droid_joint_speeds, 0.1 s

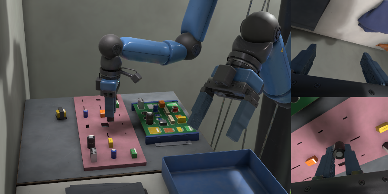R joints -2 12 94 0 -105 41, 508 -203 77, 1 0 -100, 63 78 0, 24. L joints 17 20 118 0 -94 -17, 607 379 315, 65 20 -73, -7 98 20, 94. Torso joints 735. Base. Camera 1129 908 700, -52 -75 -41, -83 55 3

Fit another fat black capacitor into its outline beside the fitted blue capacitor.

[0.07, -0.76, 0.92, -0.02, -0.14, 1.85, 0.79, 0.00, 0.00, -0.01, 0.00, 0.01, 0.00, 0.00, 0.000, 0.000, 0.000, 0.00]
